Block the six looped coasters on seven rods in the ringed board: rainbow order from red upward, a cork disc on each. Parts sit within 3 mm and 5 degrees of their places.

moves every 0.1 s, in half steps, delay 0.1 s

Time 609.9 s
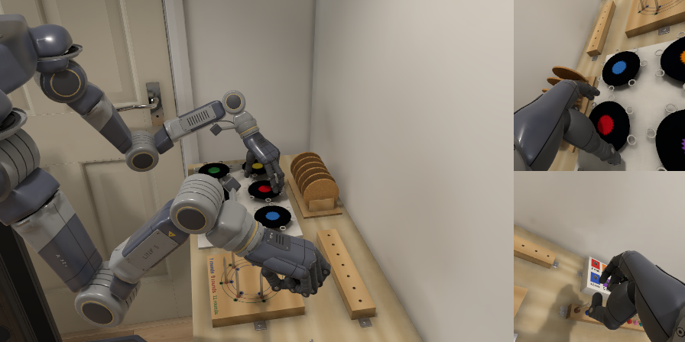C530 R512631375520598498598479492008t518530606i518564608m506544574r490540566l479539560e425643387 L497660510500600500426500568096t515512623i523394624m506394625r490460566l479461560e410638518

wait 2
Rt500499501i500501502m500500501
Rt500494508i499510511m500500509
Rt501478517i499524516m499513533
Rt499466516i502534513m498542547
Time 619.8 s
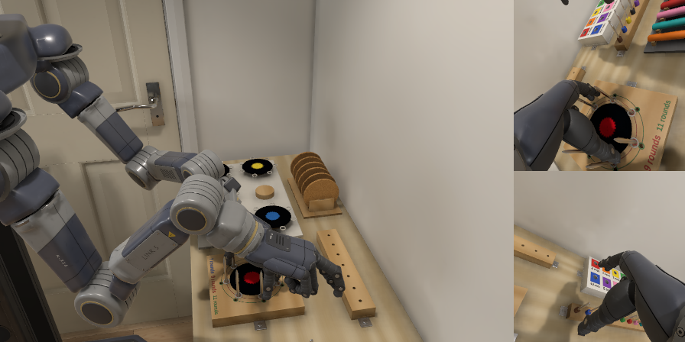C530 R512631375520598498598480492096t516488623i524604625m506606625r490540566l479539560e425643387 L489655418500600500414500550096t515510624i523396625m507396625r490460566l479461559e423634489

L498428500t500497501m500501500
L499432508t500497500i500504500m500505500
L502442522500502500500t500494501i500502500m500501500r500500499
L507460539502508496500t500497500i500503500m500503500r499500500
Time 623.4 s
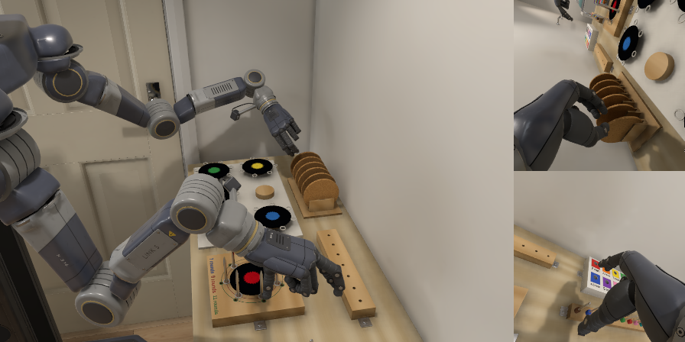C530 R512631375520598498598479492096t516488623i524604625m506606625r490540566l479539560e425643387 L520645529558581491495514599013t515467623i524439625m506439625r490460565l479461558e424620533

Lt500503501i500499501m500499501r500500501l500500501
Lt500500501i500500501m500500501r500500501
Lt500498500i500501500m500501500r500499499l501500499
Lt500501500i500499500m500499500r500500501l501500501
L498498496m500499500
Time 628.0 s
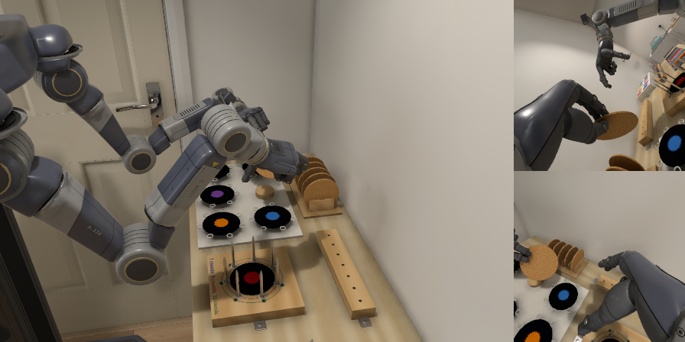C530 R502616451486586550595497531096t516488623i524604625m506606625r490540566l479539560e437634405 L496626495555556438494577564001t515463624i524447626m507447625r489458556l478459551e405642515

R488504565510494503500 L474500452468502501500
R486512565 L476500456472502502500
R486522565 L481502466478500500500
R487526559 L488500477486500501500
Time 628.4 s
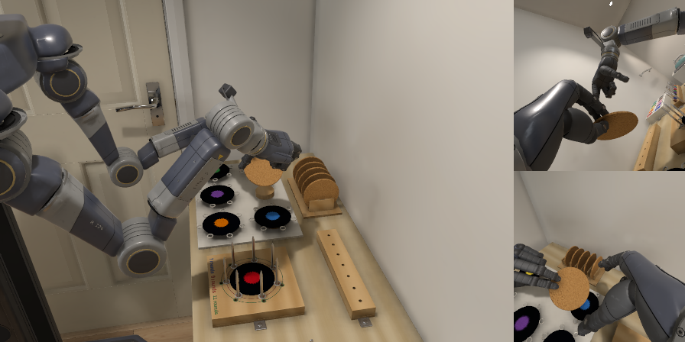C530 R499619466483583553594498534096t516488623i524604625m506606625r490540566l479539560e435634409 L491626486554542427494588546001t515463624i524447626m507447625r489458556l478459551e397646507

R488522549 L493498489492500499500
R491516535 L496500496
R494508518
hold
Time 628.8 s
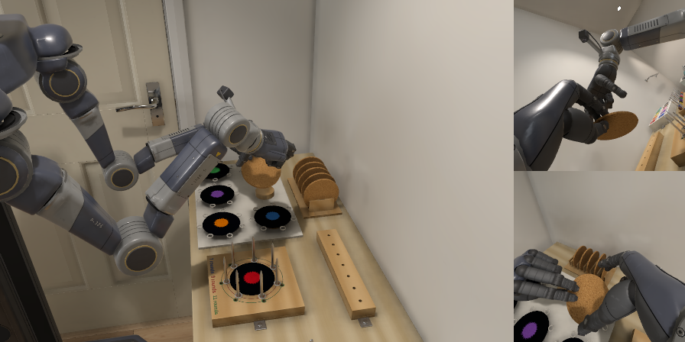C530 R498622475484583553594497533096t516488623i524604625m506606625r490540566l479539560e433635411 L490626485555539426494590543001t515463624i524447626m507447625r489458556l478459551e396647506

hold
L498498498
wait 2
R494510503502502496500
R491522509504504496500
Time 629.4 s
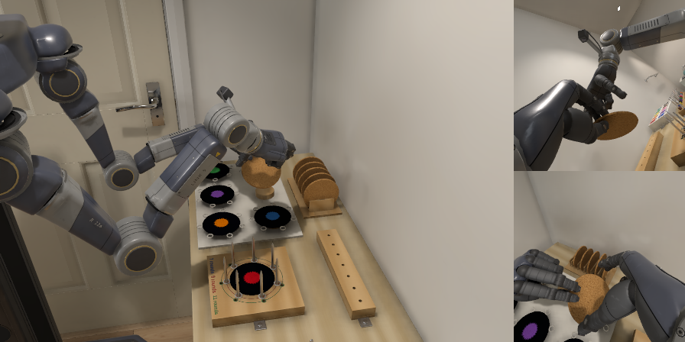C530 R497623475485583554594496533096t516488623i524604625m506606625r490540566l479539560e431636411 L490626484554539426494590543001t515463624i524447626m507447625r489458556l478459551e396647506

R491524511504502496500
R493520509
R495518510502500498500
R497516510
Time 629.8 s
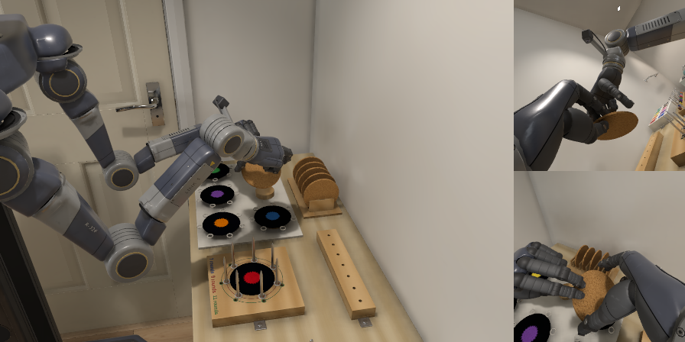C530 R496628478487582556595494532096t516488623i524604625m506606625r490540566l479539560e427639410 L490626484554539426494590543001t515463624i524447626m507447625r489458556l478459551e396647506

R497508506 Lt502492498r500499499
hold
hold
Rt499503501i500496500m500496500
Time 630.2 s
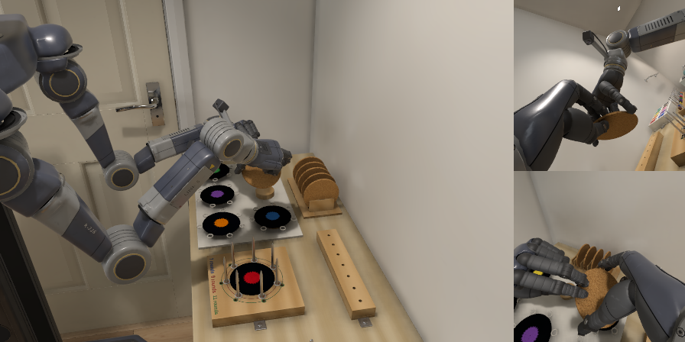C530 R496630479487582556595494532096t516488623i524604625m506606625r490540566l479539560e427639410 L490626484554539426494590543001t516463624i524447626m507446625r490457556l478459551e396647506

Rt499504501i500495500m500495500
Ri500497500m500495500
R498498498t500499500i500505499m500495500
Rm500495500
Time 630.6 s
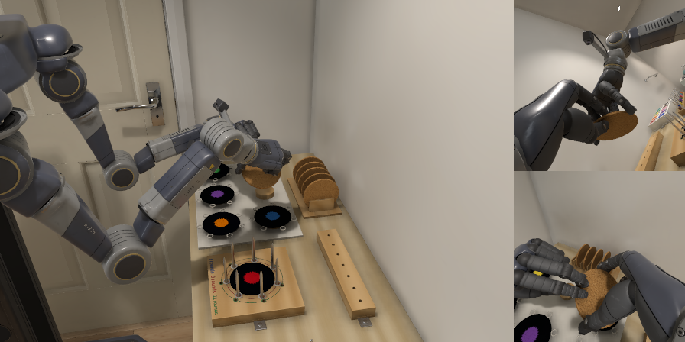C530 R496630479487582556595494532095t515489623i523599627m506601625r490540566l479539560e427639410 L490626484554539426494590543001t516463624i524447626m507447625r490457556l478459551e396647506

Rt500505501m500499500
Rt500511503i500501500m500498501r500500498l500500499
Rr500500497l500500497
Ri500499500m500495500
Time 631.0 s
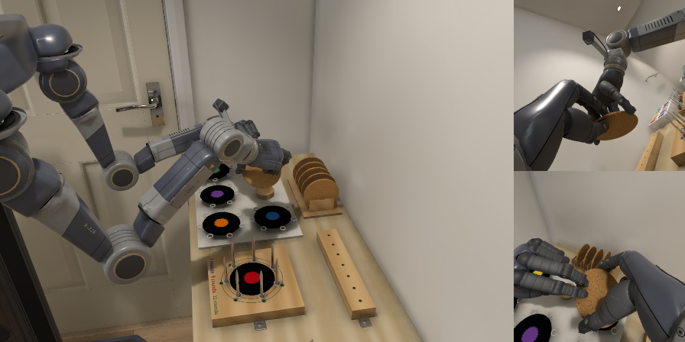C530 R496630479487582556595494532094t515492624i523601626m506602625r491540565l479539558e427639410 L490626484555539426494590543001t515463624i524447626m507446625r490457556l478459551e396647506

Rt499507501m500494500r500500497l500500497
Rt499506501r500500497
Rl500501498
Rr499501498l500501498
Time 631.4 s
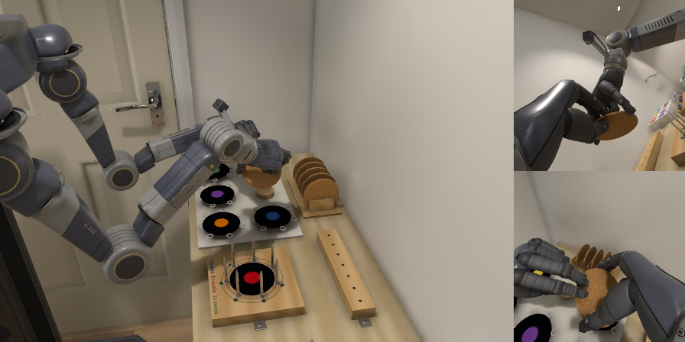C530 R496630479487582556595494532094t515492624i523600626m506601625r490540560l479540554e427639410 L490626484554539426494590543001t515463624i524447626m507446625r490457556l478459551e396647506

Lt501494498i499503499m499502499
Lt500498500i500501500m500501500
Rr500501498l500501499 L496498500t500501500i500499500m500499500
Lt500502500i500498500m500498500
Lt500503500i500497500m500496500
Lt500504500i500496500m500495500
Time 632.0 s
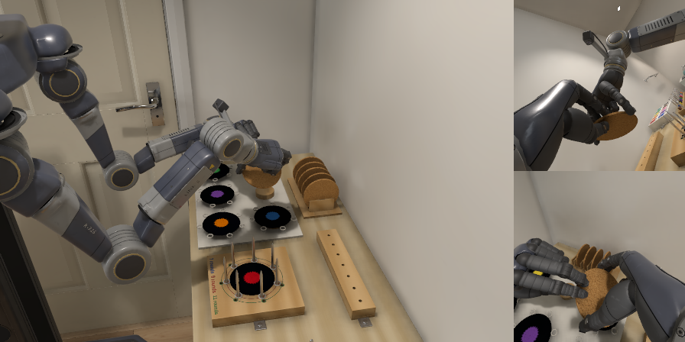C530 R496630479487582556595494532094t515492624i523600626m506601625r490541559l478541553e427639410 L490626484554539426494590543005t515465624i524445626m506445625r490457556l478459551e396647506

L498496500t500503500i500494500m500496500r500502504l500501504
L489490507t500505500i500491500m500493500r500501504l500501503
R496498496500502500500 L481484516t500501500i500495500m500496500r500502507l501502505
R495500484494504499500 L474484518t500505500i500494499m500494500l501501503
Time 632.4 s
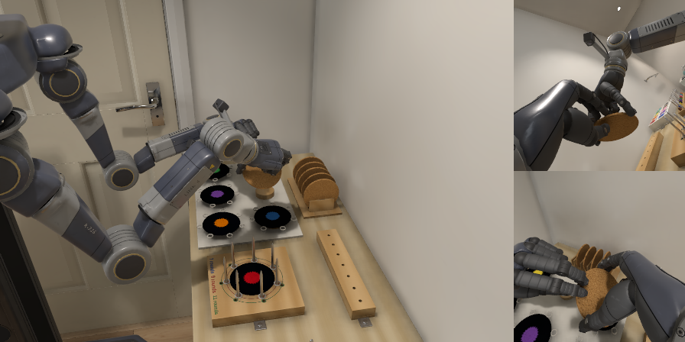C530 R496630479487582556595494532094t515492624i523600626m506601625r490541559l478541553e426640410 L489624486554539426494590543018t515470624i524437626m506438625r490459559l478460554e396647506

R493504469488508501500 L473488514502500502500t500502500i500498499m500497500r500500504
R490506451480512500500 L480494504505496508500t500505500i500495500m500495500r500500502l500500502
R490508435474516500500 L488498497509492513500r500500502
R488510427472518500500 L489504489513488517500t500506500i500494500m500495500l500500502
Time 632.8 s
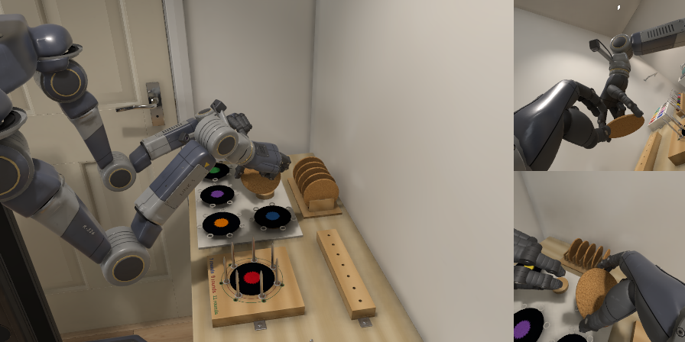C530 R495631470491588547597497525094t515492624i523600626m506601625r490541559l478541553e426640408 L484623489554543428489589545026t515474624i524433625m507432625r490460564l478461557e393648505

R488512425470520499500 L487508483514486521500t500503500i500497500m500497500r500500501
R488512425468520499500 L486510481516486523500t500506500i500495500m500495500r500500501l501500501
R488512427468518499500 L486512481516486523500t500503500i500497500m500497500l501500501
R490512427470518499500 L486514481514486521500t500506500i500495500m500494500
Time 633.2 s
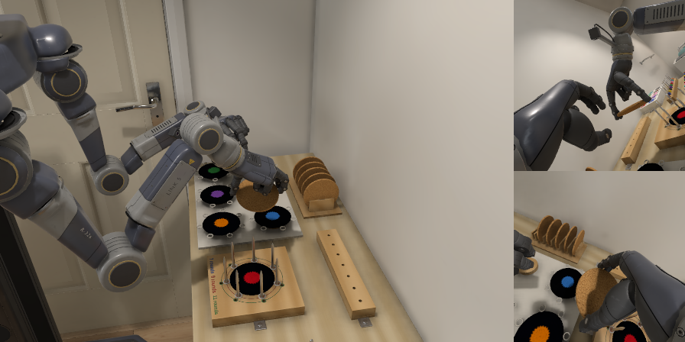C530 R493634453497596527599500510094t515492624i523600626m506601625r490541559l478541553e424642405 L482626486553560439470580553037t515479624i524427625m507427625r490460566l479461559e388649502

R490512429470520499500 L484514481514488521500t500503500i500497500m500497500
R489510439472518500500 L484512479516488521500t500506500i500495500m500494500
R492510451474514500500 L486512479516486521500t500503500i500497500m500497500
R494514457484510499500 L486512481514486521500t500506500i500494500m500495500
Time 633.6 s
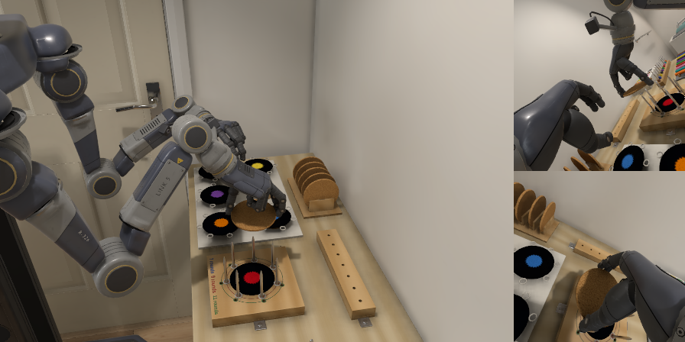C530 R491637438500600506600500496094t515492624i523600626m506601625r490541559l478541553e423643403 L479629482547574452452567557048t514485624i524422625m507421625r490460566l479461559e384650500

R494518457494504499500 L486512481514486521500t501503500i500497500m500498500
R494522455 L486514481516486523500t501506500i500494500m500495500
R494524457 L486514479516486523500t500503500i500497500m500497500
R495524461 L488514481516486521500t500506500i500494500m500494500
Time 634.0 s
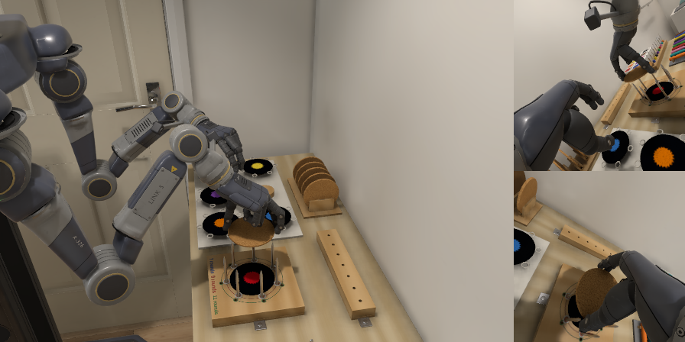C530 R490641428500600501600500493094t515492624i523600626m506601625r490541558l478541553e417646399 L475633478537587466435550558059t515490624i524416626m507417625r490460566l479461559e384650499

R497520470 L488514481516486521500t500503500i500497500m500496500
R497512484 L488514481514486521500t500506500i500495500m500494500
L487514483514486521500t500504500
L489514483516486523500t500506500i500495500m500495500
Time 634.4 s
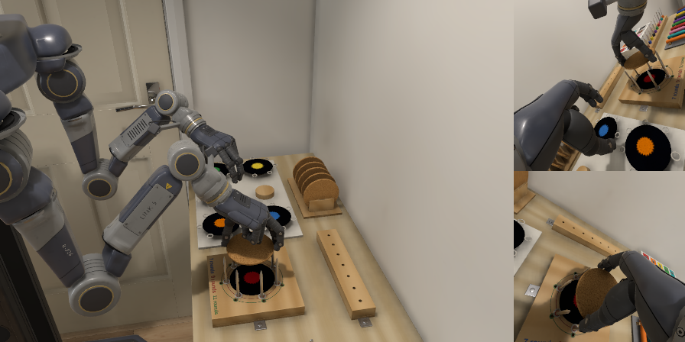C530 R490645423500600501600500493094t515492624i523600626m506601625r490541559l478541553e414647397 L473637475525595480422532555070t515495625i524411626m507410626r490460566l479461559e386649500

R498498500 L491514483516486523500i500496500e534494519
L493514485514486521500t500505500i500495500m500495500
L493514489514486521500t500504500i500496500m500496500
L491518487514488519500t500505500i500495500m500495500
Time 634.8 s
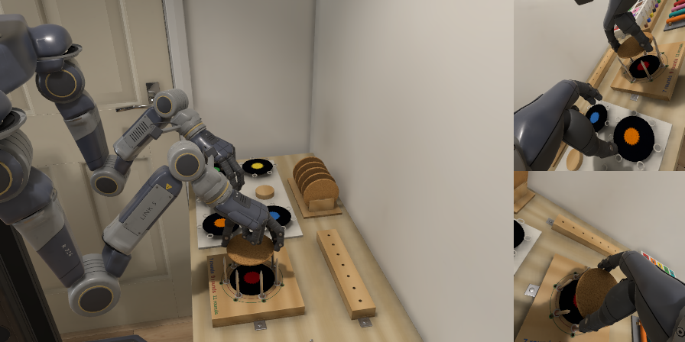C530 R490645423500600501600500493094t515492624i523600626m506601625r490541559l478541553e414647397 L471640472509599493413511548082t515502625i524405626m507405626r490460566l479461559e394648503

L491524487511490515500t500504500i500496500m500495500
L489538487505496508500t500504500i500496500m500495500
L489550489t500504500i500496500m499495500
L491554493t500504499i500496499m499496500
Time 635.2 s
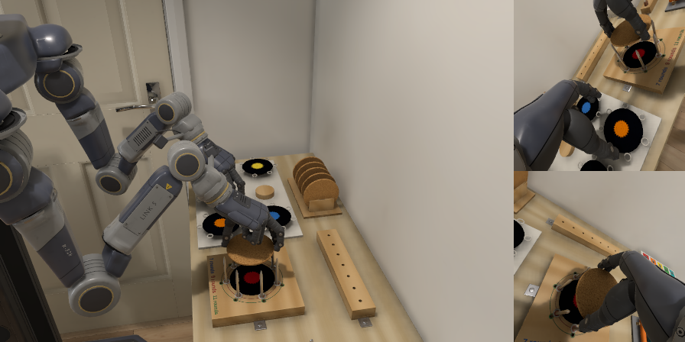C530 R490645423500600501600500493094t515492624i523600626m506601625r490541558l478541553e414647397 L469648470500600500410500543094t515507624i524399626m507399626r490460566l479461559e391648501

L494552497500500500500t500504499i500497499m500496500
L498544500i500497499
L498536500
L498520500
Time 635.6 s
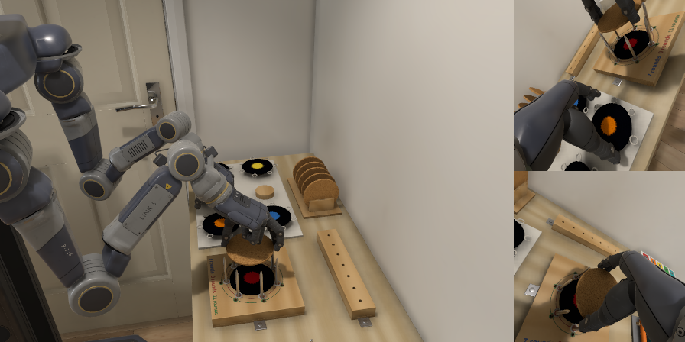C530 R490645423500600501600500493094t515492624i523600626m506601625r490541559l478541553e414647397 L468658469500600500410500543096t515512623i524396625m506394626r490460566l479461559e383650498

hold
hold
R498508500498500500500 L498502502499500494500
R498518502 L496506502495500490500
